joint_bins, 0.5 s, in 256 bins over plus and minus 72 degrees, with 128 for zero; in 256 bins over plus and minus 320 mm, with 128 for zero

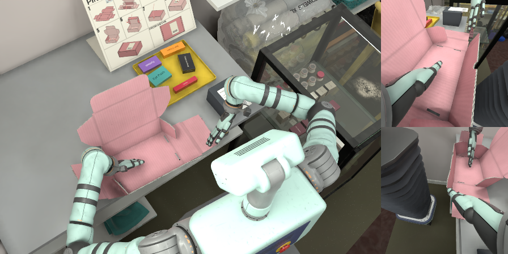R joints 39 53 -39 108 127 -116 30, 334 -208 926, -55 -25 -79, 24 86 -44, 24, tips 46 87 62, 22 120 82, 3 129 86. L joints 29 43 -30 100 111 -101 43, 370 158 884, -63 -17 -76, -65 65 40, 24, tips 47 -87 63, 23 -119 83, 9 -129 86. Torso joints 301. Base. Camera -184 380 2340, 39 -30 -87, -50 -86 7

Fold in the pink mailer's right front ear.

118 132 129 143 121 134 130 76 128 128 128 128 128 128 128 128 128 128 128 128 128 128 128 128 27 128 128 128 128 128 128 128 128 128 128 128 128 128
